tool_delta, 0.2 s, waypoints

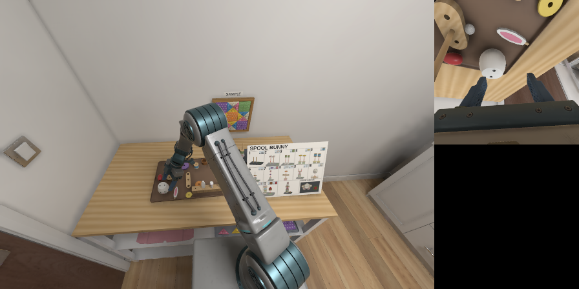R -258 702 433, -44 83 -33, 59 -1 -81, 69. Base. Camera 1562, 0 70 72, 100 0 0

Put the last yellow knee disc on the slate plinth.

R511512497492511486500 B500500500
